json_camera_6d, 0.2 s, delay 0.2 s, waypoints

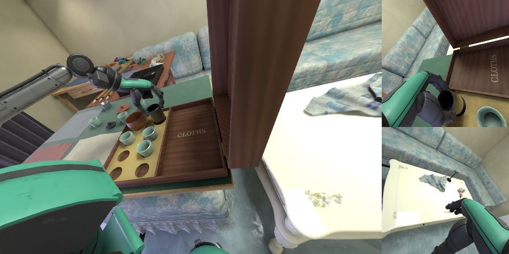R 357 15 -43, 28 70 66, 61 -66 44, 96, tips 15 -12 123, 21 106 124, 4 106 125, -13 107 122, -28 104 102. L -136 -69 469, 27 70 66, -75 59 -31, 44, tips 15 -16 124, 24 -73 125, 6 -76 125, -10 -43 56, -22 -41 51. Base. Head 42 25. Camera 1064, -28 -69 -66
{"right": {"position": [0.357, 0.015, -0.043], "rotation": [-0.743, -0.282, 0.606, 0.609, -0.660, 0.440], "gripper": 0.096, "thumb": [0.015, -0.012, 0.123], "index": [0.021, 0.106, 0.124], "middle": [0.004, 0.106, 0.125], "ring": [-0.013, 0.107, 0.122], "little": [-0.028, 0.104, 0.102]}, "left": {"position": [-0.136, -0.069, 0.469], "rotation": [0.607, 0.409, -0.682, -0.746, 0.588, -0.311], "gripper": 0.044, "thumb": [0.015, -0.016, 0.124], "index": [0.024, -0.073, 0.125], "middle": [0.006, -0.076, 0.125], "ring": [-0.010, -0.043, 0.056], "little": [-0.022, -0.041, 0.051]}, "base": [0.000, 0.000, 0.000], "head": [0.732, 0.436]}

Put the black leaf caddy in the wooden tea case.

{"right": {"position": [0.357, 0.016, -0.043], "rotation": [-0.744, -0.282, 0.606, 0.608, -0.662, 0.438], "gripper": 0.096, "thumb": [0.015, -0.012, 0.123], "index": [0.021, 0.106, 0.124], "middle": [0.004, 0.106, 0.125], "ring": [-0.013, 0.107, 0.122], "little": [-0.028, 0.104, 0.102]}, "left": {"position": [-0.135, -0.065, 0.473], "rotation": [0.607, 0.409, -0.681, -0.746, 0.589, -0.311], "gripper": 0.029, "thumb": [0.016, -0.034, 0.121], "index": [0.023, -0.064, 0.124], "middle": [0.006, -0.066, 0.123], "ring": [-0.010, -0.043, 0.055], "little": [-0.021, -0.040, 0.052]}, "base": [0.000, 0.000, 0.000], "head": [0.729, 0.440]}
